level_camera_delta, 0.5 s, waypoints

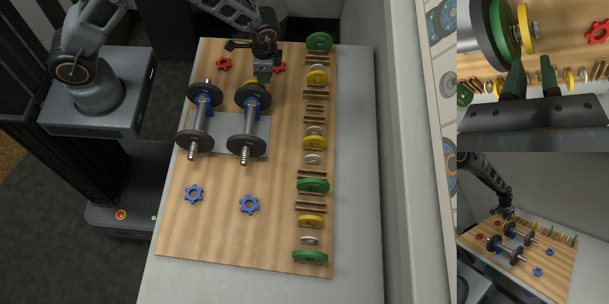R 42 848 689, 1 100 0, 14 0 99, 23. Base. Camera 1006, -7 89 46, 100 7 0

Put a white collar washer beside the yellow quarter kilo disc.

R637568385499500496506 B500500500
